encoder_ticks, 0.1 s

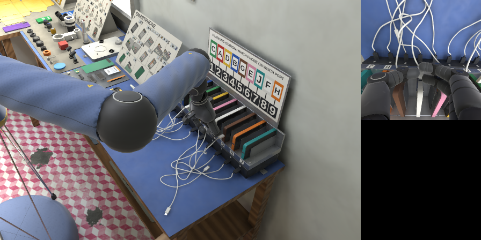R joints 98 67 -111 105 -62 -10 37, 767 -506 112, 29 2 -96, 3 100 2, 0, tips 0 -14 159, 15 5 160, -15 13 161. Torso joints 707. Base. Camera 107 -1206 1001, 45 60 -66, 81 -59 1
3161,2814,787,3244,1342,1931,2474,0,0,-14,159,15,5,160,-15,13,161,707,0,0,2048

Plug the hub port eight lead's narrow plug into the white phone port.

3160,2811,782,3277,1340,1847,2508,0,0,-5,154,15,-1,156,-15,5,156,707,0,0,2048
